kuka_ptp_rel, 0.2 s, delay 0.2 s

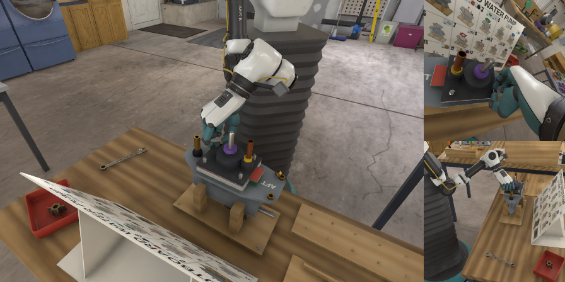R joints 14 1 98 -35 -99 64, 443 -336 194, 0 0 -100, 28 -96 0, 1, tips 15 35 106, 21 58 108, 6 44 70, -10 40 62, -21 39 56. Torso joints 450. Base. Camera 892 -458 562, -77 18 -61, 21 98 1

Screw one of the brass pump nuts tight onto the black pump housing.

PTP_REL {A1 -4.64, A2 2.54, A3 7.31, A4 7.55, A5 7.24, A6 -15.45}
GRIP(8.0)
SET_thumb({thumb_x 0.1, thumb_y -2.8, thumb_z 0.8})
SET_index({index_x -1.2, index_y 3.0, index_z 0.1})
